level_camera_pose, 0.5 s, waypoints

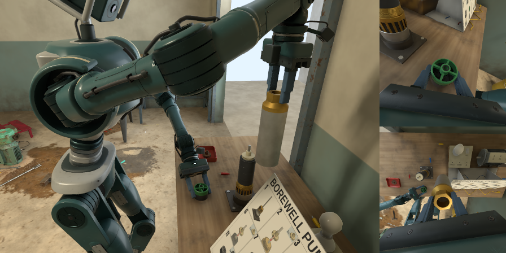R 207 182 551, 0 100 0, 31 0 -95, 40. L 45 616 712, 29 58 -76, -93 -1 -37, 52. Base. Camera 633, 0 44 90, 100 -1 0
R552546388500600500531500405040 L511654428529558424407499463052 B500500500

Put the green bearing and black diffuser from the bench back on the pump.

R552545388500600500531500405000 L511649428529558424407499463043
